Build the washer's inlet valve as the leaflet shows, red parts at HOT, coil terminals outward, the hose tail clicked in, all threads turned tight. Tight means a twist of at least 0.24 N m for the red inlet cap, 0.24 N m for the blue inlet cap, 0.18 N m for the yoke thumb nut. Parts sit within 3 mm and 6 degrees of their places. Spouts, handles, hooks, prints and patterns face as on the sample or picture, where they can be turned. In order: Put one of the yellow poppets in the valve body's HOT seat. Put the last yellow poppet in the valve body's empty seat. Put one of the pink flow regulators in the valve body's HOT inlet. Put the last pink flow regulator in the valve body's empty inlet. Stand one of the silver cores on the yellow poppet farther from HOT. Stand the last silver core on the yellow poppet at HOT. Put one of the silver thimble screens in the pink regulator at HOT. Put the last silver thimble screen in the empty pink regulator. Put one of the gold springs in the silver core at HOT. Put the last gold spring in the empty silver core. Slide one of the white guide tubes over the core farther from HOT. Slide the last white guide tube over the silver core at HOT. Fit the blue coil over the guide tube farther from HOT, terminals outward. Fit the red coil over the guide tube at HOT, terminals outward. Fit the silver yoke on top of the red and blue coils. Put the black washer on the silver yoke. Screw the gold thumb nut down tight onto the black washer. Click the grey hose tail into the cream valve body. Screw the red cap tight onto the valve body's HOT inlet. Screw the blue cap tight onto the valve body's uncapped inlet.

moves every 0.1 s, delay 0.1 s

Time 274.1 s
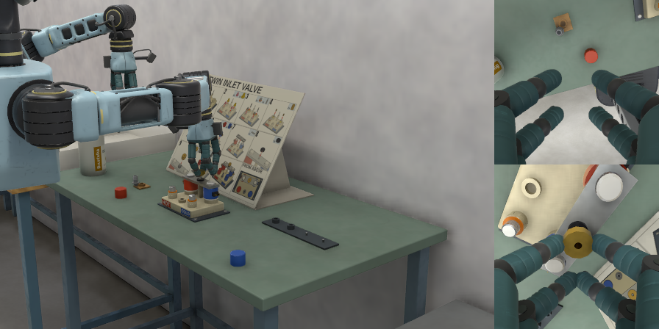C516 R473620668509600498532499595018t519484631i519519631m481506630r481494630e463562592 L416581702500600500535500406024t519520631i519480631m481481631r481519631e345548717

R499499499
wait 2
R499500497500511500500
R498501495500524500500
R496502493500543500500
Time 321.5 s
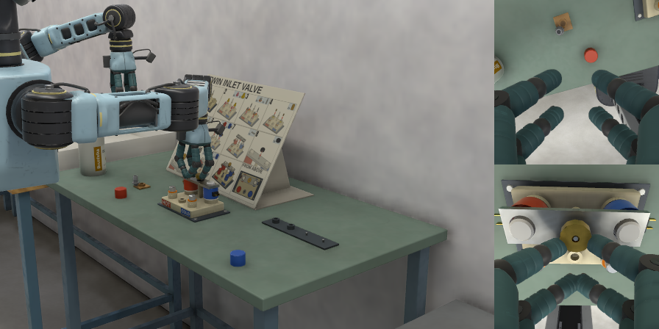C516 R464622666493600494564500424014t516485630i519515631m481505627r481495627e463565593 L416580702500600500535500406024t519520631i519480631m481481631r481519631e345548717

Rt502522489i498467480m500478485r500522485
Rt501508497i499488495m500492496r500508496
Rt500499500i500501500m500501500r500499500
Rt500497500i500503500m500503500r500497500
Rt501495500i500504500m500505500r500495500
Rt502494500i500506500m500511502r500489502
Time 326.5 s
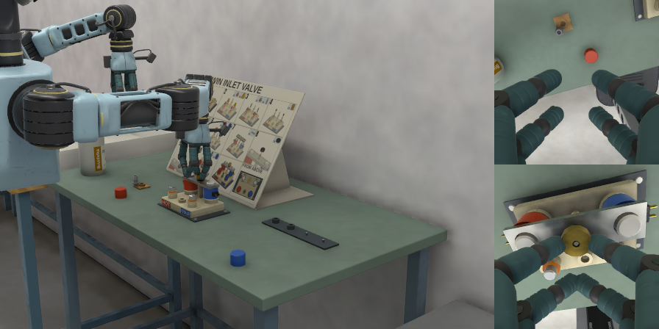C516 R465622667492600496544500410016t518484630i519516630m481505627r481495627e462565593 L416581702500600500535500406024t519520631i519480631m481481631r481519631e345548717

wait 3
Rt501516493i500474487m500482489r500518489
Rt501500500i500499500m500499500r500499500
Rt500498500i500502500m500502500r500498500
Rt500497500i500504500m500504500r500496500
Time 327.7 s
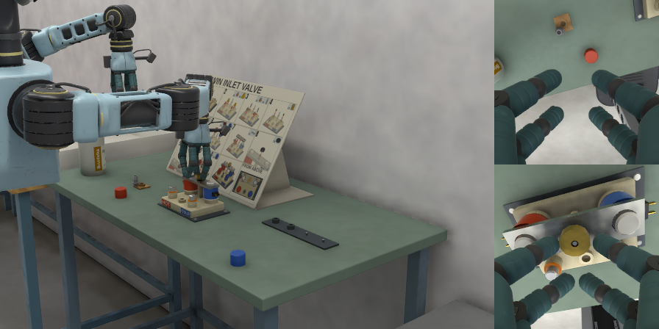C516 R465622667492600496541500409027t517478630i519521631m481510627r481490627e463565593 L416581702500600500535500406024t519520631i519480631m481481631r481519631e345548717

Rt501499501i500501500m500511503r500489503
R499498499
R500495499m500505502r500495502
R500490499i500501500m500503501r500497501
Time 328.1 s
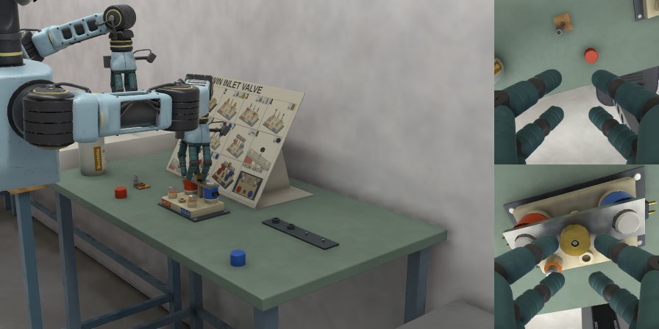C516 R465622667492600496541500409028t518478631i519522631m481520630r481480630e463565593 L416581702500600500535500406024t519520631i519480631m481481631r481519631e345548717

R500483498
R499480498
R499481498
R499487499
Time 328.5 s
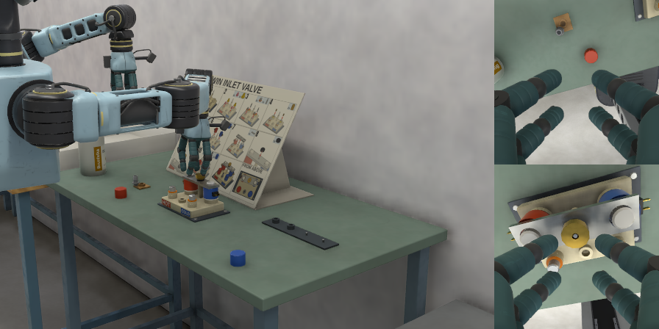C516 R465617667492600496541500409029t518477631i519523631m481522631r481478631e463563593 L416581702500600500535500406024t519520631i519480631m481481631r481519631e345548717

R500492499
hold
hold
hold
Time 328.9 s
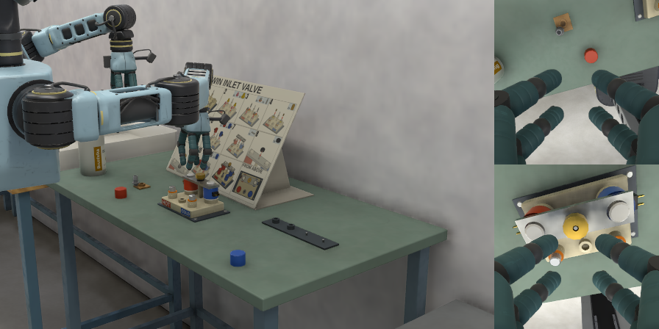C516 R465614668492600496541500409029t518477631i519523631m481522631r481478631e463561593 L416581702500600500535500406024t519520631i519480631m481481631r481519631e345548717

hold
R500496495 L499504499500501500500m500499500r500501500
R502492491 L499510501500502500500
R506489479501500499500e516500481 L498521504500504500500
R511489466 L498532507500507500500
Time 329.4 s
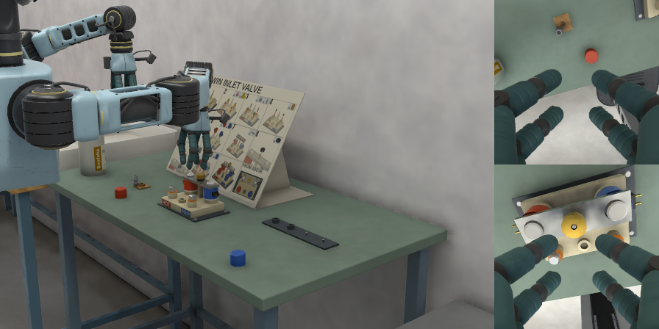C516 R465613667492600496541500409029t518477631i519523631m481522631r481478631e463561592 L416582702500600500534500406024t519520631i519480631m481480631r481520631e345549717

R517491451501500498500 L498544510500509500500
R521494439501500498500 L497553512501511500500
R523496432501500498500 L497560514501512500500
R523498429500500498500 L496562514501513500500
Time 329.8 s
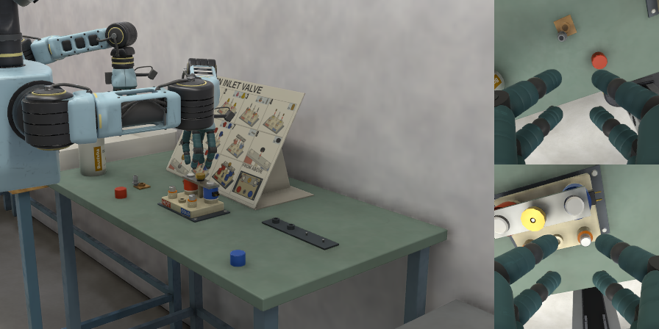C516 R469610654494600498541500409029t518477631i519523631m481522631r481478631e472561579 L416594706500600499526500403024t519520631i519480631m481480631r481520631e342553718

R523499428500500498500 L496563514500513500500e493514500
R523500428500500498500 L496562513500513499500e495512500
R523501428500500498500 L496558512500512499500e498509499
R523501429500500498500 L497551509501510499500
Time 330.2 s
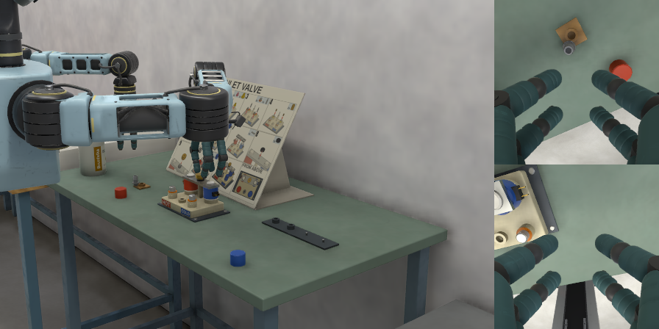C516 R477610632497600499541501409029t518477631i519523631m481522631r481478631e479561556 L415614710499600499512499401024t519520631i519480631m481480631r481520631e339558718

R521503434 L498538506501507499500
R519504443500500499500 L499526503501505500500
R514506457500500499500 L499515501
R509507471
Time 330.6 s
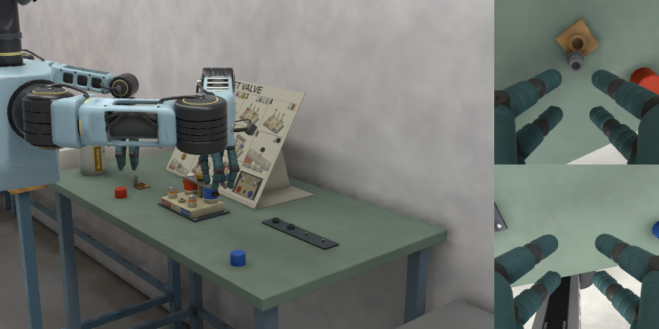C516 R484611612499600500541501409029t518477631i519523631m481522631r481478631e478562535 L415628713500600500503500400024t519520631i519480631m481480631r481520631e339561718

L499502500
hold
R500501497
hold
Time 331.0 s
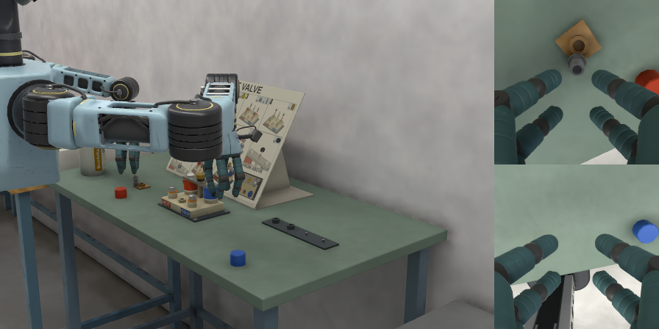C516 R486612605500600501541501409029t518477631i519523631m481522631r481478631e476562529 L415630713499600500502500400024t519520631i519480631m481480631r481520631e339561718

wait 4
R500499500
R500500500
hold
hold
hold
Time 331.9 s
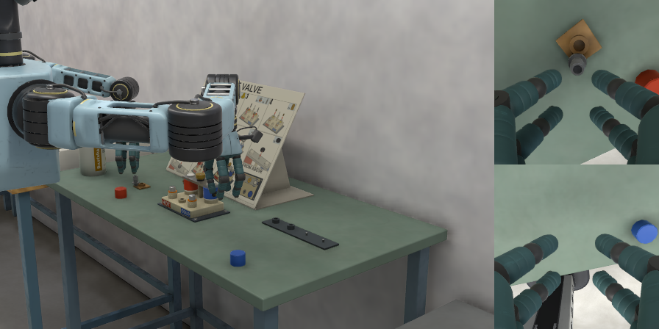C516 R486613605500600500541500409029t518477631i519523631m481522631r481478631e476563529 L415630713500600500502500400024t519520631i519480631m481480631r481520631e339561718

L499501499
L499504499
L499508499
L500512499
L500515499
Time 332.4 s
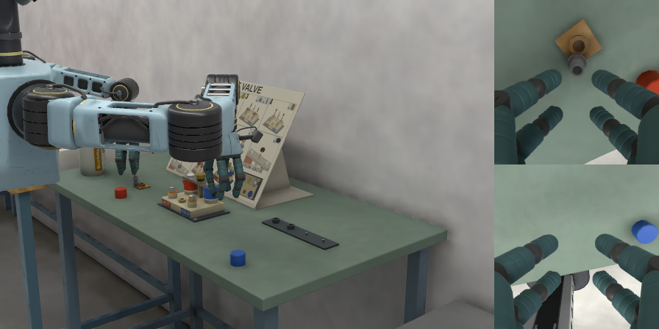C516 R486613605500600500541500409029t518477631i519523631m481522631r481478631e477563529 L414631713499600500502500400024t519520631i519480631m481480631r481520631e340561718

L499516499
L499514499
L499510499
hold
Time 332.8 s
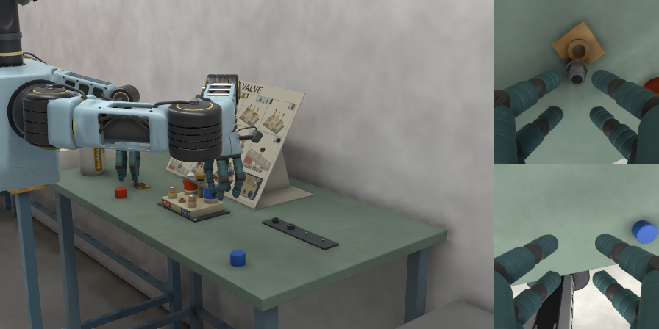C516 R486613605500600500541500409029t518477631i519523631m481522631r481478631e477563529 L414636713499600500502500400024t519520631i519480631m481480631r481520631e341562718

hold
hold
hold
Lt500495500i500505500m500506500r500494500
hold
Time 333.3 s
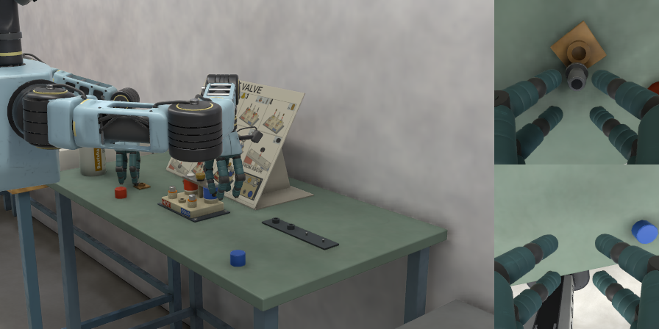C516 R486613605500600500541500409029t518477631i519523631m481522631r481478631e477563529 L414638713500600500502500400024t519520631i519480631m481480631r481520631e341563718

Lt500495500i500505500
Lt500495500i500505500m500506500r500494500
Lt500495500i500505500m500506500r500494500
Lt500495500i500505500r500494500
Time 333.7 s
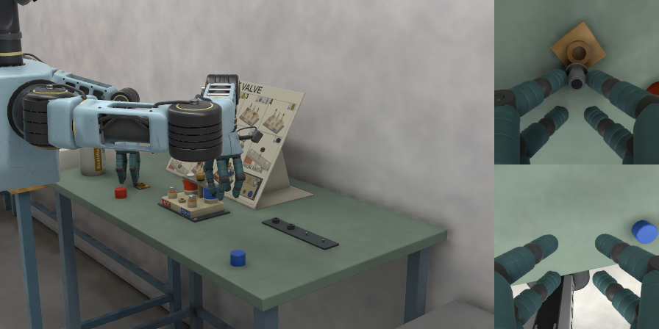C516 R486613605500600500541500409029t518477631i519523631m481522631r481478631e477563529 L414638713500600500502500400013t519514631i519485631m481486631r481514631e341563718

Lt500501500i500501500m500506500r500494500
Lt500501500m500506500r500494500
Lm500506500
Lt500494498i500507498m500504498r500496498
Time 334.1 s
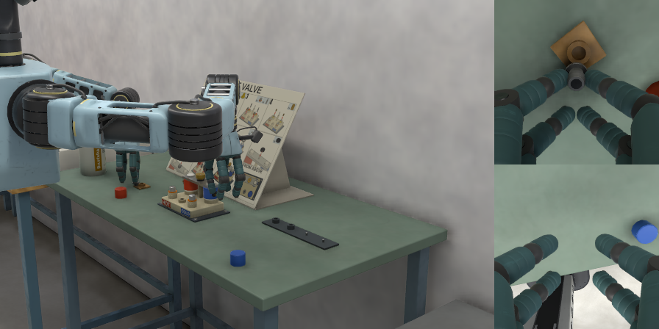C516 R486613605500600500541500409029t518477631i519523631m481522631r481478631e477563529 L414638713500600500502500400011t519513632i519486632m481492631r481507631e341563718

Lt500490497i500512496m500508495r500492495
Lt500489496i500515494m500511493r500488493
hold
L500497499i500515493
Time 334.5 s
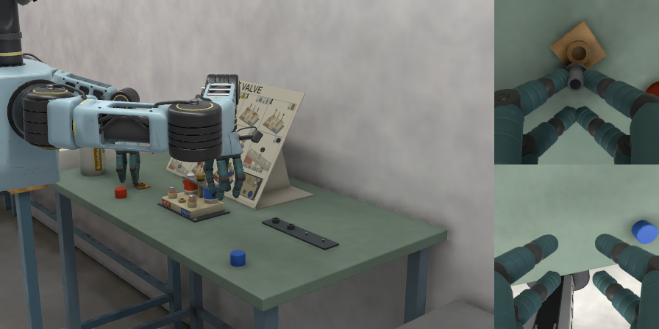C516 R486613605500600500541500409029t518477631i519523631m481522631r481478631e477563529 L414638713500600500502500400008t519511631i519487632m481494630r481506630e341563718

L500495499
L500490499
L499486499
L499482499
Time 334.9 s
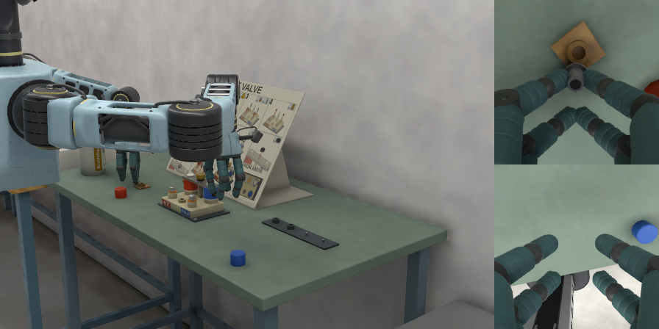C516 R486613605500600500541500409029t518477631i519523631m481522631r481478631e477563529 L415637713499600500502500400008t519511631i519487631m481494630r481505630e341563718

L499482499
L499484499
L499489500
L500493500
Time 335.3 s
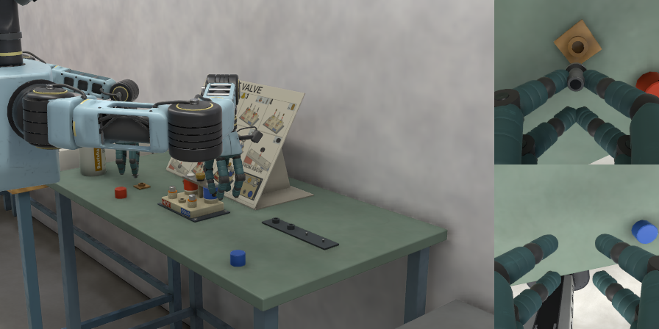C516 R486613605500600500541500409029t518477631i519523631m481522631r481478631e477563529 L414631713500600500502500400008t519511631i519487631m481494630r481505630e339562718

hold
hold
hold
hold
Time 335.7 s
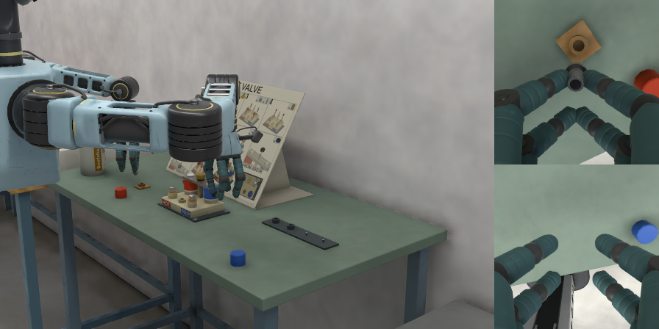C516 R486613605500600500541500409029t518477631i519523631m481522631r481478631e477563529 L415630713500600500502500400008t519511631i519487631m481494630r481505630e339561718

L499495499
L500489497
L506481490500499499500
L513477480500498499500
L523478467500497500500
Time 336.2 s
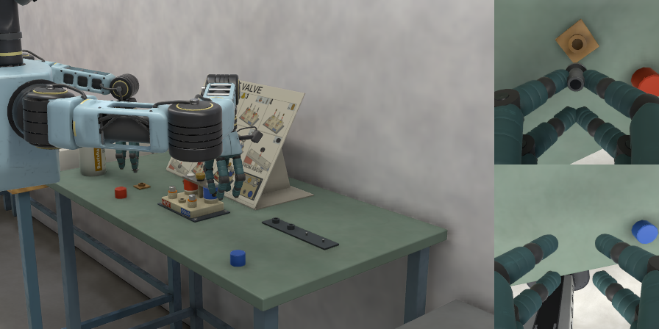C516 R486613605500600500541500409029t518477631i519523631m481522631r481478631e477563529 L415627712500600500502500400008t519511631i519487631m481494630r481505630e339561718

L530482456500496500500e539491503
L536488449500496500500
L538493446500495500500
L539496444500495500500
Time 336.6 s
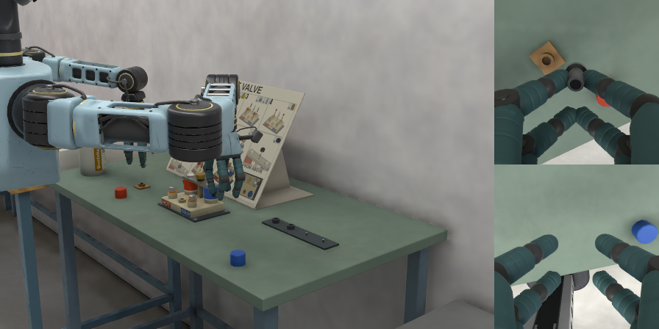C516 R486613605500600500541500409029t518477631i519523631m481522631r481478631e477563529 L424621701500600500506500400008t519511631i519487631m481494630r481505630e350558719

L539498443500495500500
L539499443500495499500
L539501443500495499500e560496482
L539504443500495499500
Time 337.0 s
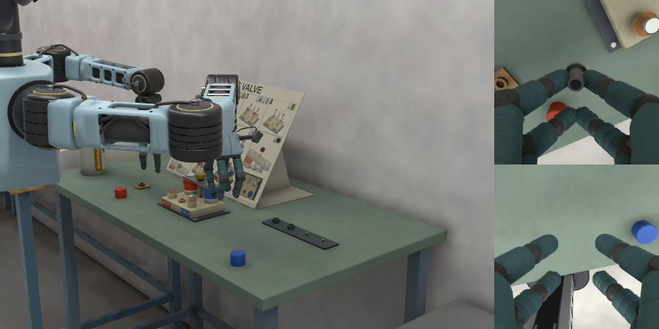C516 R486613605500600500541500409029t518477631i519523631m481522631r481478631e477563529 L436620683499600501511501401008t519511631i519487631m481494630r481505630e368557716

L538508445500495499500
R499499500 L533514452500496499500
L526519461499496499500
L517521475
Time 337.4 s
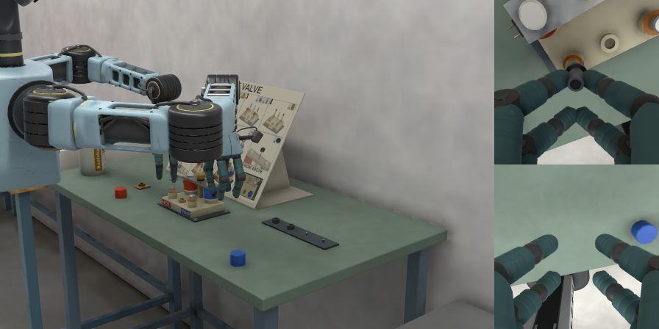C516 R486613604500600500541500409029t518477631i519523631m481522631r481478631e477563529 L447622668499600501516501401008t519511631i519487631m481494630r481505630e386557709

L509518487
L503512495
L500506498500500499500
hold
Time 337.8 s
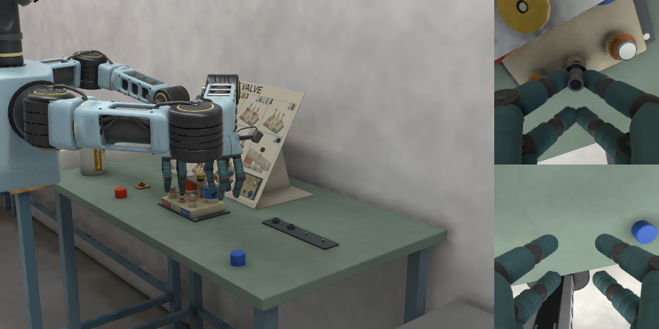C516 R486613605500600500541500409029t518477631i519523631m481522631r481478631e477563529 L453628659499600501519501402008t519511631i519487631m481494630r481505630e393560705

L499501500
hold
hold
hold
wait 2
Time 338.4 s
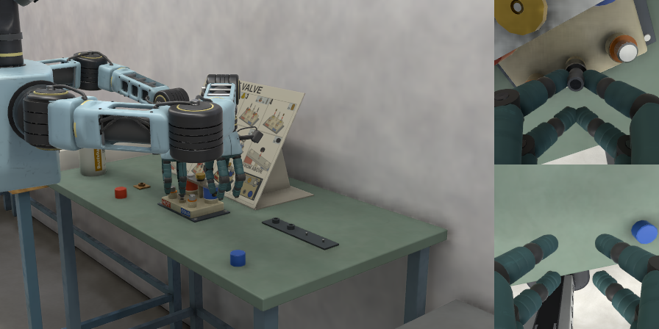C516 R486613605500600500541500409029t518477631i519523631m481522631r481478631e477563529 L453629659500600501519501402008t519511631i519487631m481494630r481505630e393560705

L499499501
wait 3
L498501500
hold
L498502500
L498503500
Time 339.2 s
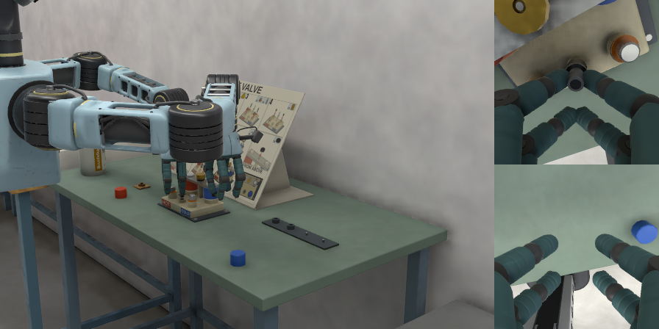C516 R486613605500600500541500409029t518477631i519523631m481522631r481478631e477563529 L453629660500600501519501402008t519511631i519487631m481494630r481505630e393561705

hold
L499503500
L499502500
L499502500
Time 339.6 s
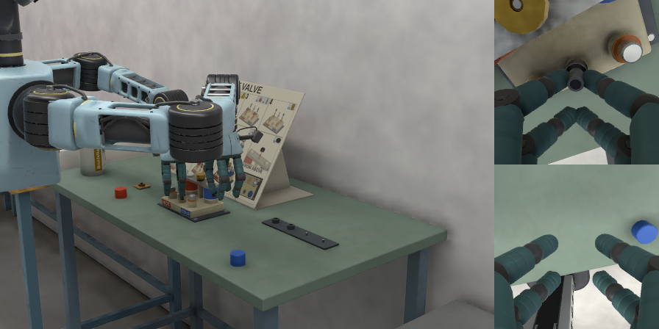C516 R486613605500600500541500409029t518477631i519523631m481522631r481478631e477563529 L453630660500600501519501402008t519511631i519487631m481494630r481505630e392561705

L499502500
L499502500
hold
hold
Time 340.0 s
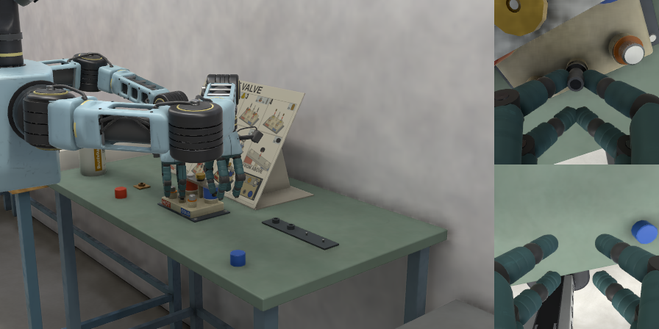C516 R486613605500600500541500409029t518477631i519523631m481522631r481478631e477563529 L453631660500600501519501402008t519511631i519487631m481494630r481505630e393561705

hold
L499500500
L499501500
L499503500
L499505500
L499506500
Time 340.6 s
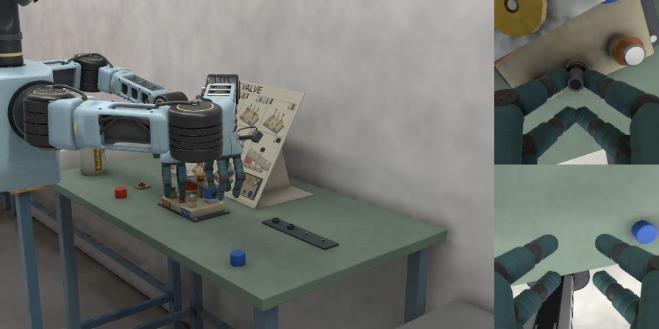C516 R486613605500600500541500409029t518477631i519523631m481522631r481478631e477563529 L453632660500600501519501402008t519511631i519488631m481494630r481505630e393562705

L499506500
L498508500
L499509500
L499511500
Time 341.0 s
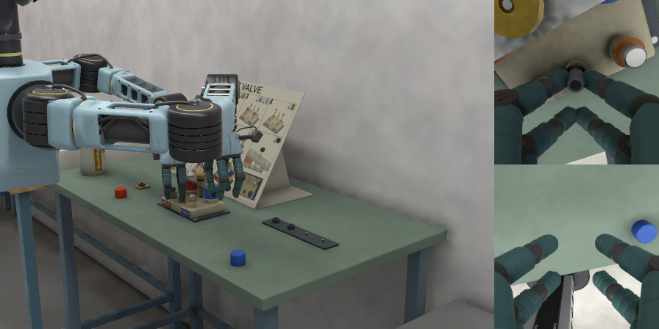C516 R486613604500600500541500409029t518477631i519523631m481522631r481478631e477563529 L453633659501600501519501402007t519511631i519487631m481494630r481505630e393562705

L499511501
L498512501
L498512501
hold
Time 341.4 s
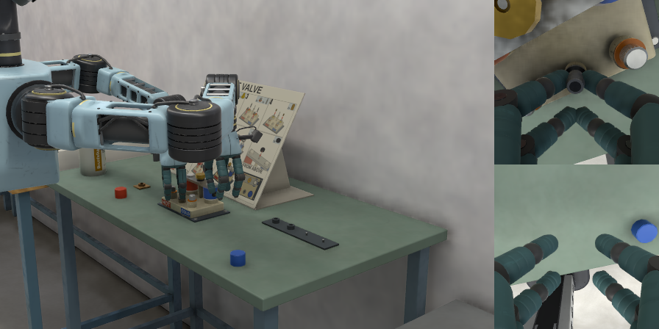C516 R486613604500600500541500409029t518477631i519523631m481522631r481478631e477563529 L453633659502600501519501402007t518510630i519487630m481494630r481505630e393563705

hold
L498510501
L498509501
L498506501
L498504501
L498501501
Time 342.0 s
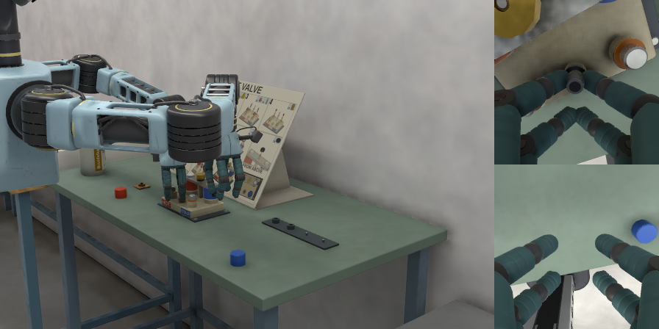C516 R486613604500600500541500409029t518477631i519523631m481522631r481478631e477563529 L453633659502600501519501402007t518510630i519487630m481494630r481505630e393563705

L498499501
L498498501
L499498501
L499498500
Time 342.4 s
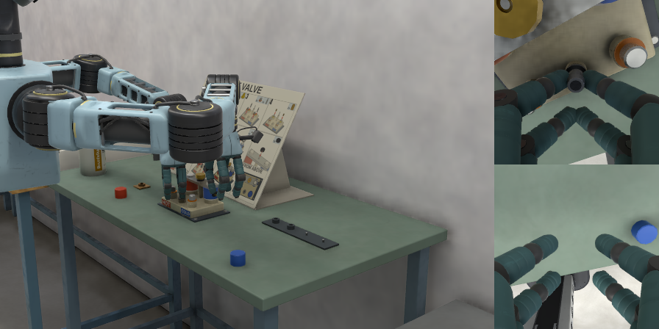C516 R486613605500600500541500409029t518477631i519523631m481522631r481478631e477563529 L453633659501600501519501402008t519511631i519488630m481494630r481505630e393562705

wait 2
L498500500t500493497i500511496m500508496r500492496
Lt500498499i500504499m500503499r500497499
Lt500501500i500499500m500499500r500501500
Lt500503500i500497500m500497500r500503500
L499497500t500505500i500495500m500495500r500505500
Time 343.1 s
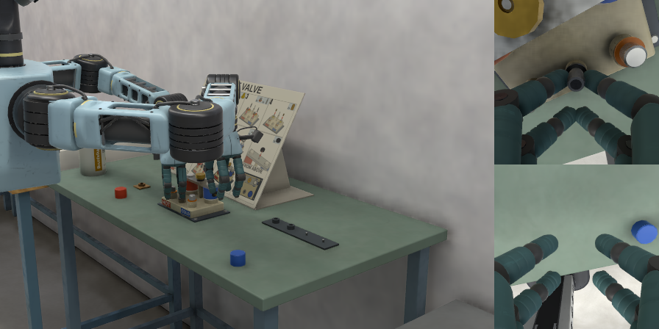C516 R486613605500600500541500409029t518477631i519523631m481522631r481478631e477563529 L453632659500600501519501402010t519512631i519487631m481493630r481506631e393562705

L499493500t500507500i500493500m500491500r500510500
L499486500t500505500i500496500
L499480500t500502500i500499500m500493501r500507501
L499480500r500504500
